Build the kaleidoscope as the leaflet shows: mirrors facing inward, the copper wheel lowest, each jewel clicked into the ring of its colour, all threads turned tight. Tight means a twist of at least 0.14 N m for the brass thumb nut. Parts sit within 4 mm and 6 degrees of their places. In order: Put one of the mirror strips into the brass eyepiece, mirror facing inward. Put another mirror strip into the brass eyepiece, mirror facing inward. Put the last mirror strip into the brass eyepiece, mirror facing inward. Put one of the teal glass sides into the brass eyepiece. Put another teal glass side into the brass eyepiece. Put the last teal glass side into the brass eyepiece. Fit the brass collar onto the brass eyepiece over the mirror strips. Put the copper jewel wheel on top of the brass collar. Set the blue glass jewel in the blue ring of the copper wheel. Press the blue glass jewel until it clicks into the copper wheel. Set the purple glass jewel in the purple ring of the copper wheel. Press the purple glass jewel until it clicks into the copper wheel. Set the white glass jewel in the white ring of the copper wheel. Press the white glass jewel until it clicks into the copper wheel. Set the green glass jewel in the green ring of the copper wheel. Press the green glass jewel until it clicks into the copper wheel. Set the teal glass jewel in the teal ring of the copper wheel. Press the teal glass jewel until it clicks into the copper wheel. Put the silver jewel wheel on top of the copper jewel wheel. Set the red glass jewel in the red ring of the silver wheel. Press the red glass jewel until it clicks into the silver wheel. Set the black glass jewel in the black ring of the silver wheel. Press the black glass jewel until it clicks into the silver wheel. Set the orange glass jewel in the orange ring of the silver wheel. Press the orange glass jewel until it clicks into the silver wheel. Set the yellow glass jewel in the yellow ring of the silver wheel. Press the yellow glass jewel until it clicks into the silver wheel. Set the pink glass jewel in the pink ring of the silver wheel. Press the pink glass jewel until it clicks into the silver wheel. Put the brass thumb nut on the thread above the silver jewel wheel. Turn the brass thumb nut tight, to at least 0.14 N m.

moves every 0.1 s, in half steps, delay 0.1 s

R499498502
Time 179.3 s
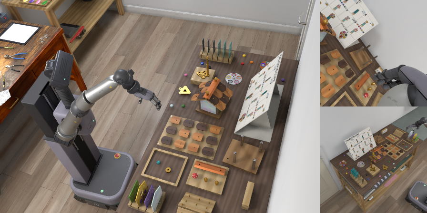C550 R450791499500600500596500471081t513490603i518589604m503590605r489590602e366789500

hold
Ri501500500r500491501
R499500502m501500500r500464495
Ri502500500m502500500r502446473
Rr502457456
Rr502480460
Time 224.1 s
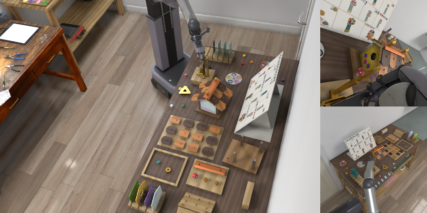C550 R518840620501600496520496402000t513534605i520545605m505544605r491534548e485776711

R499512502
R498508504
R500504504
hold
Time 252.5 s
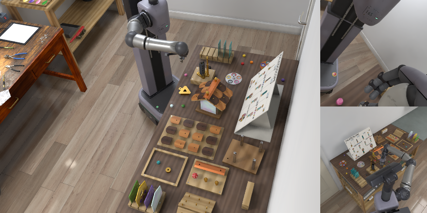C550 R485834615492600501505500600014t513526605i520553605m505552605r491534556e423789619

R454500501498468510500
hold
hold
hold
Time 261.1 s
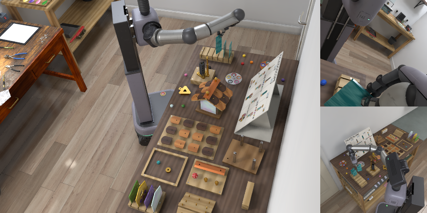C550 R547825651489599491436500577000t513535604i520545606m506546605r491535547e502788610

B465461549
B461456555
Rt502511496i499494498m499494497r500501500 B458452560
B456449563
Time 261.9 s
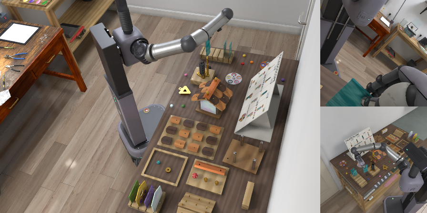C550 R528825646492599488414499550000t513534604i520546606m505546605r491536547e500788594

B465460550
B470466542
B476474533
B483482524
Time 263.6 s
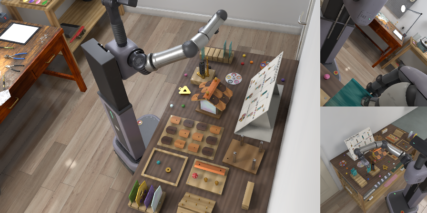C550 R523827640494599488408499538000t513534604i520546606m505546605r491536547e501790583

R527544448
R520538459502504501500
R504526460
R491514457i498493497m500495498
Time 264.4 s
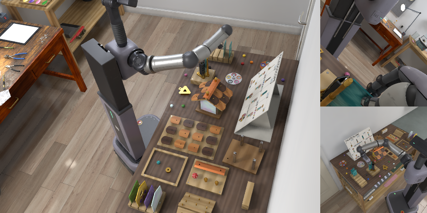C550 R525837623492599490409497541000t513534604i520545605m506546605r491536547e499795568

R486500477
hold
R497498497
hold
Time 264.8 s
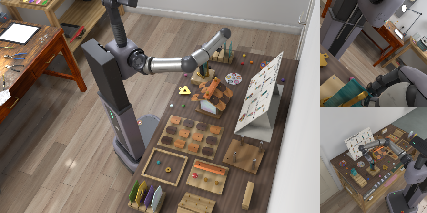C550 R524837619492599490409497541000t513534604i520545605m506546605r491536547e498796565

hold
R497498501r500499500
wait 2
Rr500499501
hold
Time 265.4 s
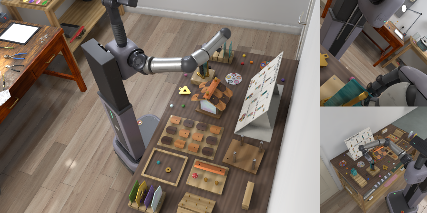C550 R524837619492599490409497541000t513534604i520545605m506546605r491535548e498796565

Rr500499501
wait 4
R496500500
R495502502
R493502501500498500500
R495502502
R496504500
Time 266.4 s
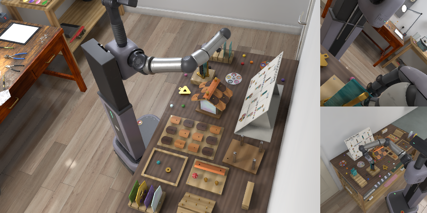C550 R523838619492599490409497541000t513534604i520545605m506546605r491534548e498796564

R497504501
R497504501
R497504501
R497504501
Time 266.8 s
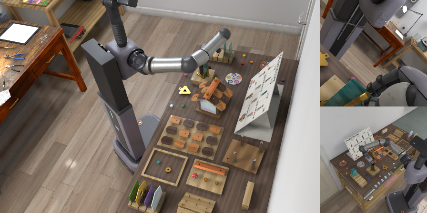C550 R523838619492599490409497540000t513534604i520545605m506546605r491534548e498796564

R497506501
R497508501
R497498501
hold
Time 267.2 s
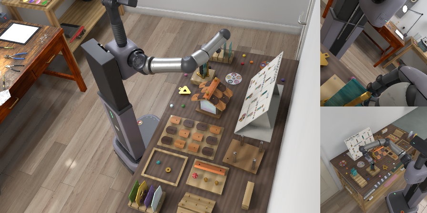C550 R523839619492599490409497540000t513535604i520545605m506546605r491534548e498796564

hold
hold
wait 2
R499494502
R499490502
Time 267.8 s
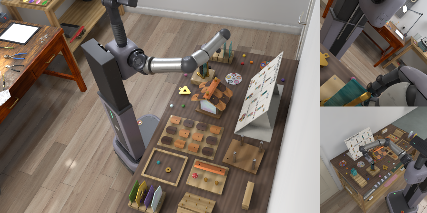C550 R523839619492599490409497540000t513534604i520545605m506546605r491534548e498796564

R499488502
R497492501
hold
hold
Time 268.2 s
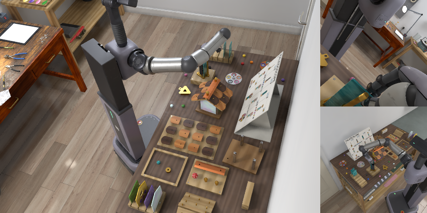C550 R523838619492599490409497540000t513534604i520545605m506546605r491534548e498796565

hold
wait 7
R498500499500498500500
R498502499
R497504501
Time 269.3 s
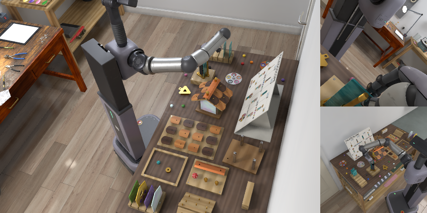C550 R523838619492599490408497540000t513534604i520545605m506546605r491534548e498796564

R499504502
R497504501
R497504501
R497506501
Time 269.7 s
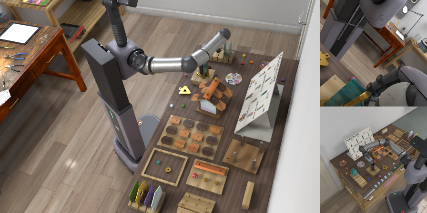C550 R523839619492599490408497540000t513534604i520545605m506546605r491534548e498796565

R497508501
R497498501
hold
hold
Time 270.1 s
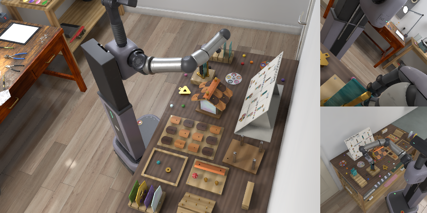C550 R523839619492599490408497540000t513534604i520545605m506546605r491534548e498796565

hold
hold
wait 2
R499494502
R499488502
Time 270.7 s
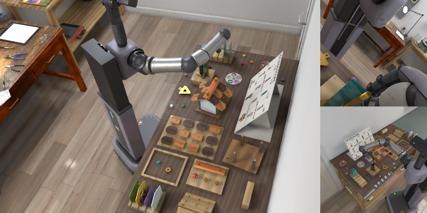C550 R523839619492599490408497540000t513534604i520545605m506546605r491534548e498796565

R497488501
R497492501
hold
hold
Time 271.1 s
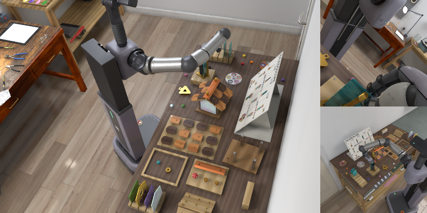C550 R523838619492599490408497540000t513534604i520545605m506546605r491534548e498796565

hold
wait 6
R498500499502502501500
R498502499
R498504499
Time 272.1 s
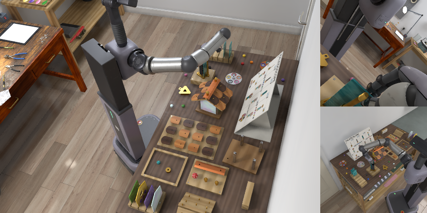C550 R523838619492599491408496540000t513534604i520545605m506546605r491534548e498796565

hold
R497504501
R497504501
R497504501
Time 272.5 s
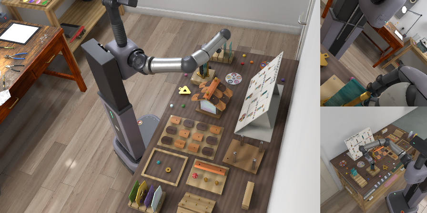C550 R523839619492599491409496540000t513534604i520545605m506546605r491534548e498796564

R499506502
R499510502
R498512499
R498514499
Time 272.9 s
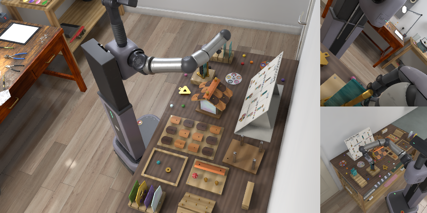C550 R523840619492599491409496540000t513534604i520545605m506546605r491534548e498797564

R498514499
R497512501
R497508501
hold
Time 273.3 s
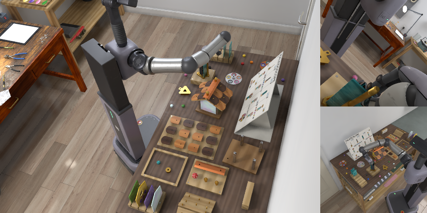C550 R523843619492599491409496540000t513534604i520545605m506546605r491534548e498797564

hold
hold
Rt501509497i499495498m500496498r500499500
Rt500503499i500498499m500498499
Rt500499500i500501500m500501500r500501500
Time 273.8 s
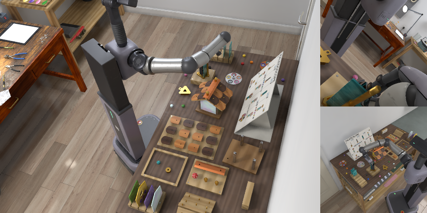C550 R523843619492599491409496540000t513534605i520546605m506546605r491534548e498797564

Rt500498500i500502500m500502500r500501500
Rt500497500i500503500m500503500
Rt500496500i500504500m500504500
Rt500494500i500505500m500505500r500499503
